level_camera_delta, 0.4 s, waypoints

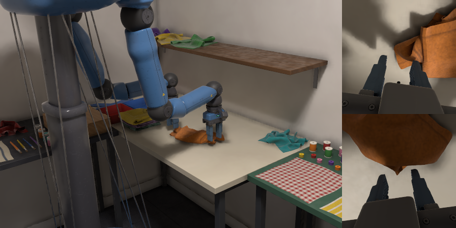R 163 719 1642, 0 100 0, 82 0 58, 42. L -27 715 1804, 0 100 -1, 58 -1 -81, 42. Base. Camera 766, -2 34 94, 100 5 0

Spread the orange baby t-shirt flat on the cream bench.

R500501500500500500494 L499505495500489500494 B500500500
